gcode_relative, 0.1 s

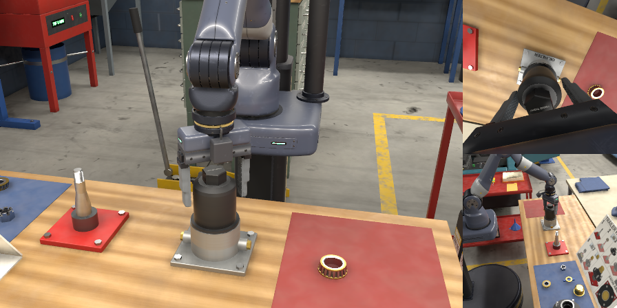R 546 18 120, 1 0 -100, -53 85 -1, 88. Base. Camera 1257 191 540, -89 -18 -43, -20 98 0

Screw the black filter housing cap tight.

G91 G1 X-0.4 Y-0.9 Z13.1 A0.0 B0.0 C0.0 S110.0
